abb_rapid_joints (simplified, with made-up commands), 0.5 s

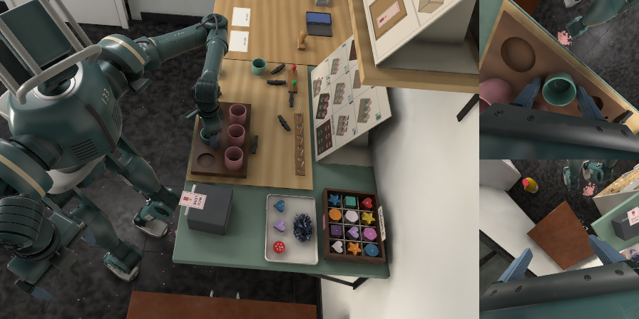R joints -8 131 34 99 -45 101 -151, 356 -322 316, 0 0 -100, 0 100 0, 110. L joints 82 67 -78 135 -89 95 -63, 321 241 50, 0 0 -100, -77 64 0, 70. Torso joints 370. Base. Camera 719 -362 1031, -23 49 -84, 88 48 4
T_ROB_R: MoveAbsJ [-7.9,131.4,33.8,99.4,-45.0,100.9,-150.6], v10, fine, tool0;
T_ROB_R: g_MoveTo 110.0;
T_ROB_L: MoveAbsJ [81.9,67.4,-78.0,134.8,-89.2,95.4,-62.7], v10, fine, tool0;
T_ROB_L: g_MoveTo 69.7;
Set_torso [370.2];
Set_base [0.0,0.0,0.0];

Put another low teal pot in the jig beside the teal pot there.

T_ROB_R: MoveAbsJ [-7.8,131.4,33.8,99.5,-44.9,100.9,-150.5], v10, fine, tool0;
T_ROB_L: MoveAbsJ [84.6,69.3,-75.1,135.1,-84.5,98.3,-63.9], v60, fine, tool0;
Set_base [-0.1,0.2,0.0];
